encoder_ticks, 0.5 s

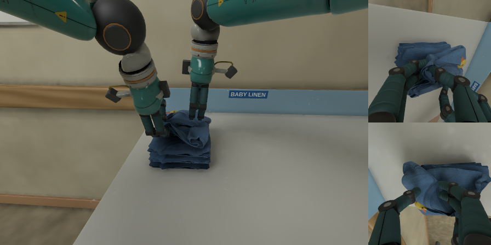R joints 90 19 -67 42 -104 77 44, 644 -34 914, 20 7 -98, -98 7 -20, 34, tips 0 -26 145, 12 25 146, -12 25 146. L joints 95 43 -95 92 -115 52 77, 575 53 895, 46 -16 -87, 88 -6 48, 0, tips 0 5 141, 12 -9 145, -12 -9 145. Torso joints 483. Base. Head 0 24. Camera 200 0 1073, 91 0 -41, 0 -100 0
3073,2263,1291,2521,865,2925,2546,34,0,-26,145,12,25,146,-12,25,146,3128,2533,968,3100,744,2635,2923,0,0,5,141,12,-9,145,-12,-9,145,483,0,0,2048,2049,2322

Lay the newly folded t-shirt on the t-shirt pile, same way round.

3069,2203,1279,2413,856,2884,2500,35,0,-26,145,12,25,146,-12,25,146,3128,2533,968,3099,744,2634,2923,0,0,-16,129,12,10,135,-12,10,135,483,0,0,2048,2049,2322
